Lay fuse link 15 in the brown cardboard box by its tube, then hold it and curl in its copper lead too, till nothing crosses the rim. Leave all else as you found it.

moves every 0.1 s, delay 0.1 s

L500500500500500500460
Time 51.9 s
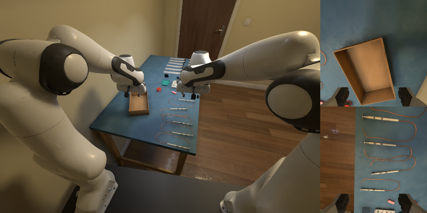C543 R553626412500600500401500514080e586532305 L452638430500600500401500514080e428530328

R504500499500497500500 L507501500500503500460
R510500499500492500500 L518502500500508501460
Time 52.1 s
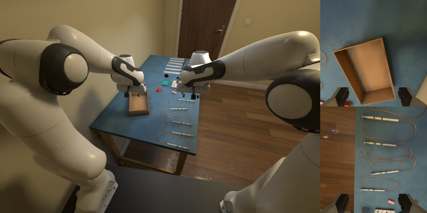C543 R553626412500600500401500513080e586532305 L452638430500600500401500514080e428530328

R518500498500486500500 L533504500500514502500
R524500496500481500500 L545505501500519503469
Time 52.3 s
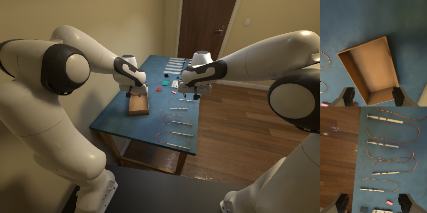C543 R556626412500600500400500505080e587532305 L457639430499600500403499522050e429531329

R529500495500477500500 L554507500499522504500
R531500496500475500500 L558507501499523504500
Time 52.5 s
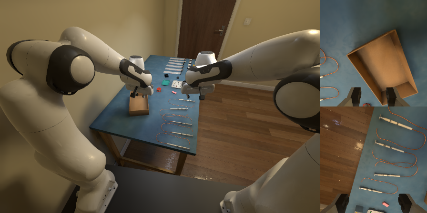C543 R561626411500600500401500488080e589531304 L468640430496600500407497538040e432532332

R532500496500474500500 L558507500499524503500
R532500496500474500500 L558507500499525503500
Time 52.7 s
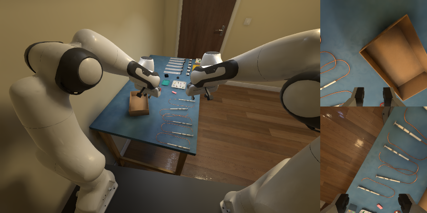C543 R568626410500600500405500468080e591530302 L481642431493600500416495554030e436535336

R531500495500476500500 L558507500498524503500
R528500496500478500500 L558507501498524503500
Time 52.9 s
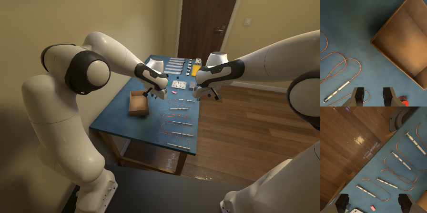C543 R575626409500600500413500450080e594530300 L494643431491600500428493569030e440538340

R523500496500482499500 L558507501498524503500
R516500497500487499500 L559507500498524503500
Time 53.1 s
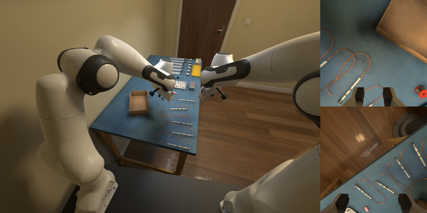C543 R581626408499600500423500436080e596529299 L507645431488599500443493582030e445542344

R509500499500493500500 L558509501497524503500
R503500500 L557511501497524503500
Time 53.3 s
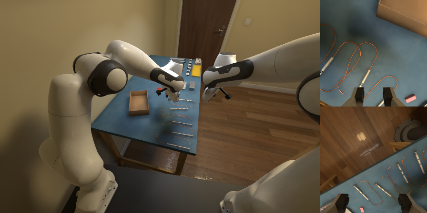C543 R584626408500600500429500430080e597529298 L520646431486599500459494591030e451547349

L553517500497523503500
L548522499496522503500
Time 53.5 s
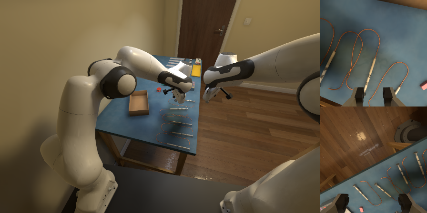C543 R585626408499600500429500429080e597529298 L532649432483599500477496597030e457555353

L537523501497518503500
L525520501498513502500
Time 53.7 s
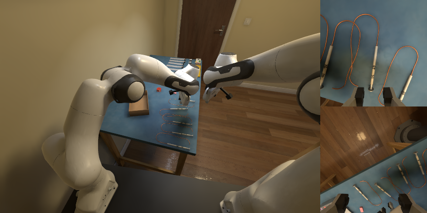C543 R585626408500600500429500429080e597529298 L542654431481598500494499600030e464564356

L513511500500507501500
L505504500500502500500
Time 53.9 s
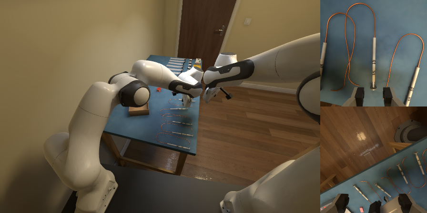C543 R585626408500600500429500429080e597529298 L547658432479598500502500600030e469571358

hold
hold
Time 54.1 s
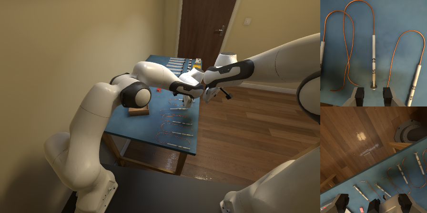C543 R585626408500600500429500430080e597529298 L548658432479598500503500600030e470573358

L500502500
R500500500 L503509500
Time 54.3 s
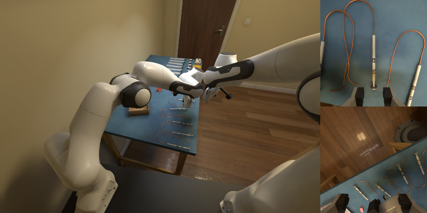C543 R585626408500600500429500430080e597529298 L547658432479598500503500600030e470573358

L506517500
L506525499
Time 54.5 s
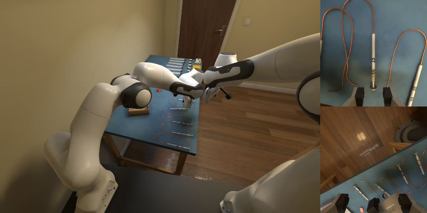C543 R585626408500600500429500429080e597529298 L548661432479598500502500600030e470574358

L504527500
L501525500
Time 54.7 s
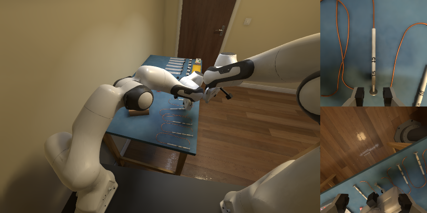C543 R585626408500600500429500430080e597529298 L550666432479598500502500600030e472578359

L499519500
L498510501
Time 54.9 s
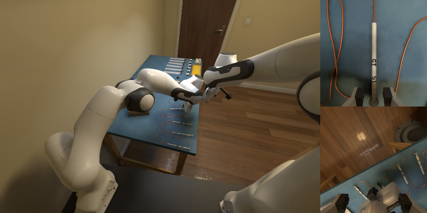C543 R585626408500600500429500430080e597529298 L550672432479598500503501600030e473581359

L498506501
L499503501
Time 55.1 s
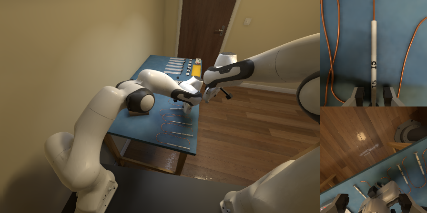C543 R585626408500600500429500430080e597529298 L549674432479598500503500600030e473582360

L500503500
hold
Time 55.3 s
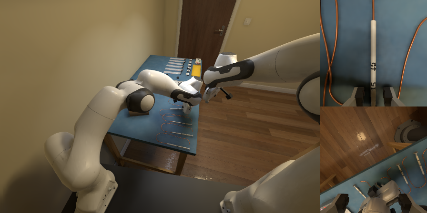C543 R585626408500600500429500430080e597529298 L549674432479598500503500600030e473582360

hold
hold
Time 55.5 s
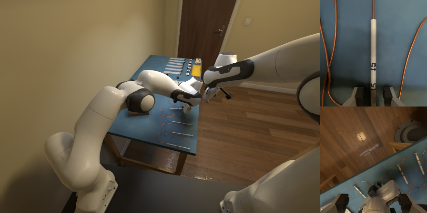C543 R585626408500600500429500430080e597529298 L549675432479598500503500600030e473582360

L500499500500500500470
hold
hold
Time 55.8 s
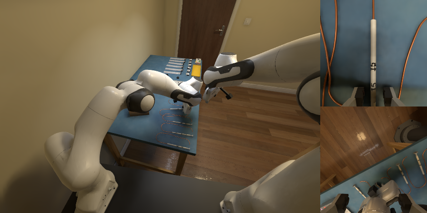C543 R585626408500600500429500430080e597529298 L549674432479598500503500600030e473582360

hold
hold
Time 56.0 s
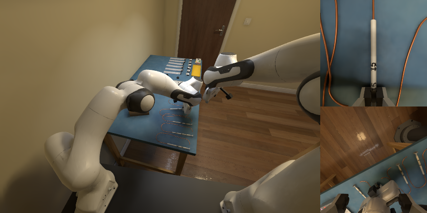C543 R585626408500600500429500430080e597529298 L549674432479598500503500600007e473582360

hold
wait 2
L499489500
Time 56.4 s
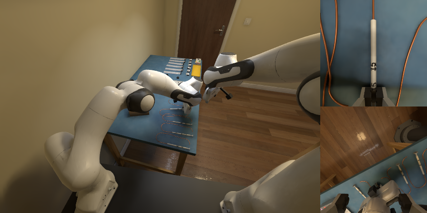C543 R585626408500600500429500430080e597529298 L549674432479598500503500600007e473582360

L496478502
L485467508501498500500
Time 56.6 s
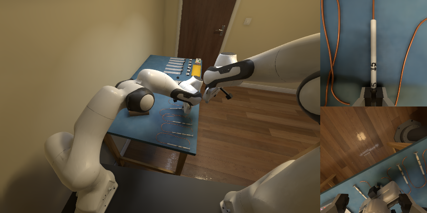C543 R585627408500600500429500430080e597529298 L549671432479598500503500600007e472581360

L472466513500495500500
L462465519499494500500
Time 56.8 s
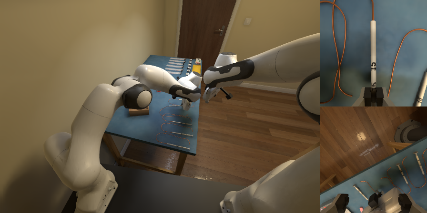C543 R585626408500600500429500430080e597529298 L545664434479598501501499600008e470576359

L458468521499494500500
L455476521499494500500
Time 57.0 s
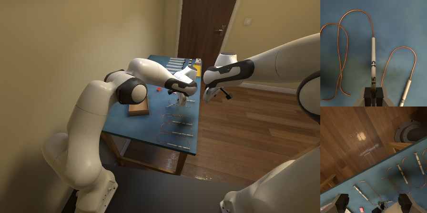C543 R585626408500600500429500430080e597529298 L536657438479598499496500600007e465570359

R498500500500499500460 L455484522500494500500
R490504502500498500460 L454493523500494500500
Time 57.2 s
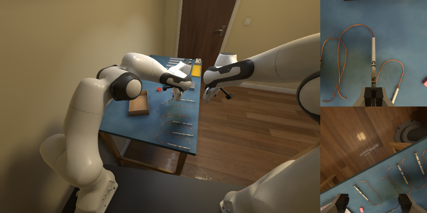C543 R585626408500600500429500429080e597529298 L526652443480598498491500600007e460564359

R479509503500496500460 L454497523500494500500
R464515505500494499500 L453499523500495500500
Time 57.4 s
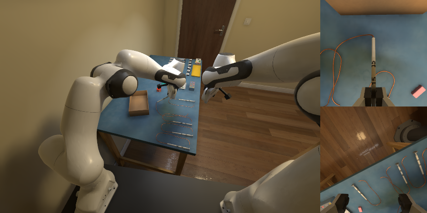C543 R582628408500600500431500428080e596529299 L516651448480598497487500599007e456562360

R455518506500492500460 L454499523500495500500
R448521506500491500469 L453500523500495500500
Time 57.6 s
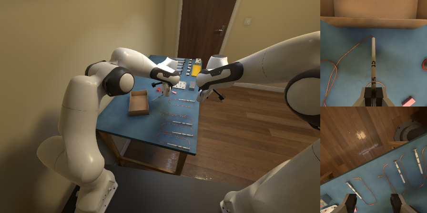C543 R573631409500600500435500424044e594530301 L505650453480598497483500599007e452560361

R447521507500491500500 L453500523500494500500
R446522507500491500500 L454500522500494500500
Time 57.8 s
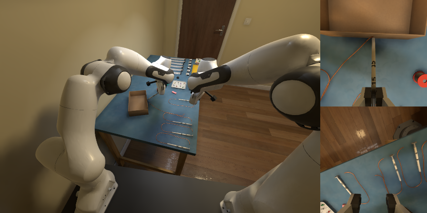C543 R561636411500600500440500420040e589532306 L495650458480598496479500598007e448560362

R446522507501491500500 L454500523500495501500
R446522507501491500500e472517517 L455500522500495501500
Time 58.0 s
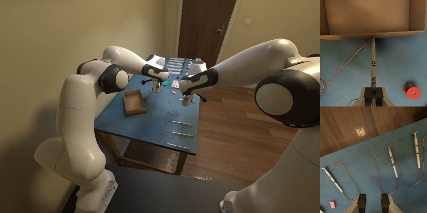C543 R550641412501600499446500416024e583535310 L485650463481598495475500597007e445560364

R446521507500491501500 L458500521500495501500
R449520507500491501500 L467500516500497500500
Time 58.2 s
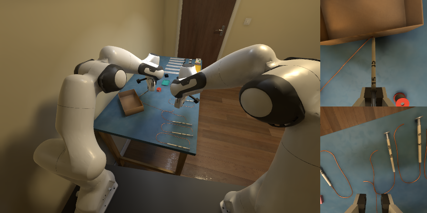C543 R537646414501600500452500412024e577539314 L475650468480598494471500596007e442561365

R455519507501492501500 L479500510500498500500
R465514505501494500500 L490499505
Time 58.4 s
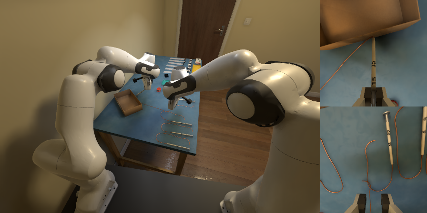C543 R526650415500600499458499409024e572543318 L468651471481598493469501595007e439562367

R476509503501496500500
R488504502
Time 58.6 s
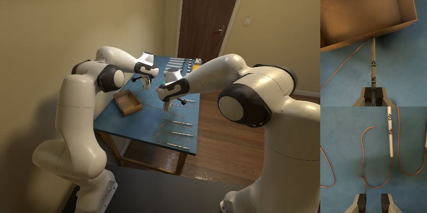C543 R519653416501600500462500408024e568547321 L466650471481598493468500595007e438562367

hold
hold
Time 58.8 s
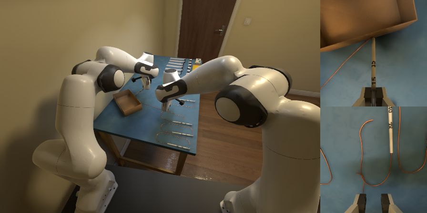C543 R517654416501600500463500407024e566548322 L467650471480598493468500595007e438562367

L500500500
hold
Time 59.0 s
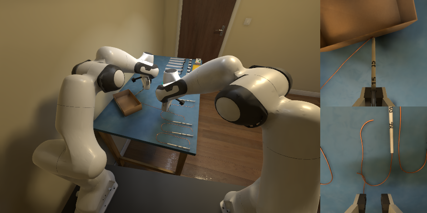C543 R518654416500600500462500407024e566548322 L467650471480598493469500595007e438562367

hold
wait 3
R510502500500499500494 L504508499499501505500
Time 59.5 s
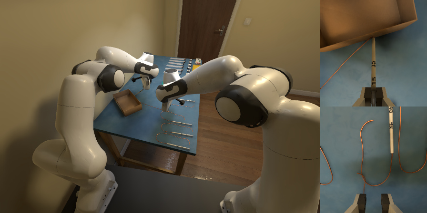C543 R518653416500600500462500407024e567548322 L466650471480598493469500595007e438562367

R520505499500497500500 L509517498498503511500
R530509499500496500500 L516527496496506517500
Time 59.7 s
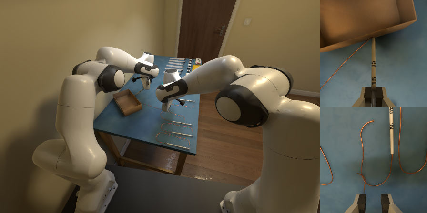C543 R519654416500600500463500407024e567548322 L467651472478597493469500595007e440563368

R532510498500496500500 L516531496495507519500
R535510498500496500500 L515530496496506518500
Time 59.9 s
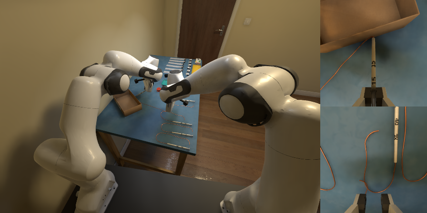C543 R525656416500600500466500406024e570547322 L470657471467594491473499596007e444569370

R534510499500496500500 L511525497497504514500
R527508498500497500500 L506520498498502507500
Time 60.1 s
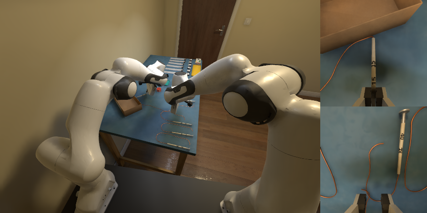C543 R533658415500600500469500405024e572545321 L473664470454588490477500597007e450578372

R519506499499498500500 L503518499
R509502499 L500512500
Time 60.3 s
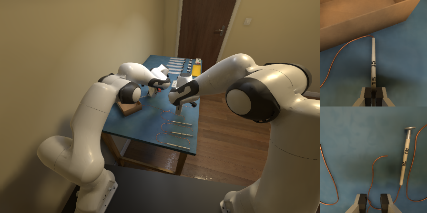C543 R540660415500600500472500404018e574545322 L475668469449585489479500598007e453584373

Re497500498 L501506500500500500524
R500500500 L500502500
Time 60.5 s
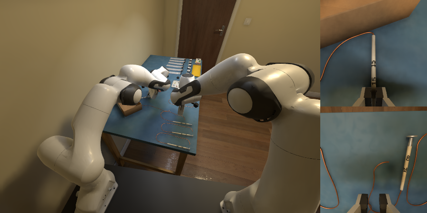C543 R542660415500600500473500404018e575544322 L475671469448585489479500598007e454586373

R500500500
hold
